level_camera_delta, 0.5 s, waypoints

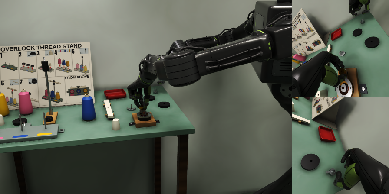R 38 480 1514, -9 100 3, -90 -9 42, 17, tips 17 25 107, 18 70 108, 6 44 74, -10 40 66, -22 39 60. L -21 472 1197, 1 100 0, 56 0 -83, 17, tips 15 -31 124, 23 -61 125, 5 -63 125, -9 -40 59, -21 -40 53. Base. Camera 1332, 0 34 94, 100 1 0

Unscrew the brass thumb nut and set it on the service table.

R500500500500500500501t500499500i501500499m500500499r500500500l501500500 L499500500500387500485t502485495i499508497m500508497r499499498l500499499 B500500500
